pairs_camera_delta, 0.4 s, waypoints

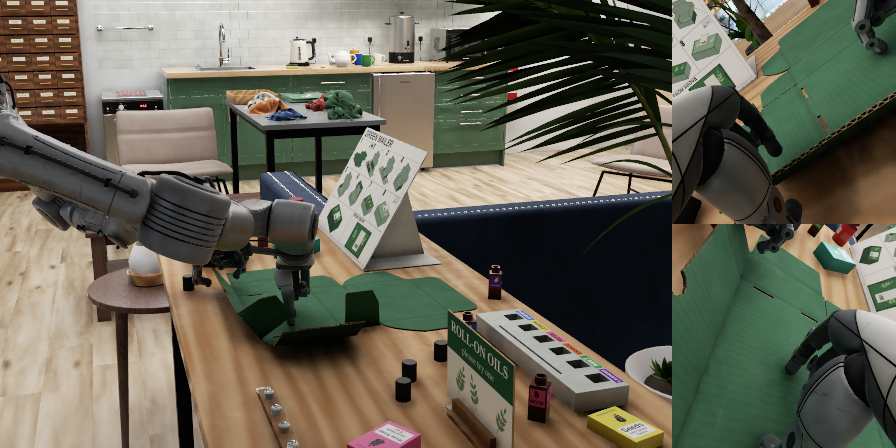R -89 169 1529, 2 97 26, -5 -26 96, 41, tips 13 13 130, 17 93 131, 7 47 80, -11 44 71. L -238 120 1687, 17 94 30, -93 25 -25, 28, tips 15 -20 122, 16 -81 123, 7 -47 80, -11 -44 71. Base. Camera 571, -1 -97 -26

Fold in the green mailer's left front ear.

R: position x=+7 y=+22 z=-14 rotation rx=-0.1 ry=-0.2 rz=+0.3 grip=+3 thumb thumb_x=-1 thumb_y=-4 thumb_z=+1 index index_x=-1 index_y=-3 index_z=+1 middle middle_x=+0 middle_y=+0 middle_z=+0 ring ring_x=+0 ring_y=+0 ring_z=-1 | L: position x=+1 y=+0 z=+1 rotation rx=+0.0 ry=+0.0 rz=+0.1 grip=+1 thumb thumb_x=+0 thumb_y=+0 thumb_z=+0 index index_x=+0 index_y=+1 index_z=+0 middle middle_x=+0 middle_y=+0 middle_z=+0 ring ring_x=+0 ring_y=+0 ring_z=+1 | base forward=+0 left=+0 turn_left=+0.0
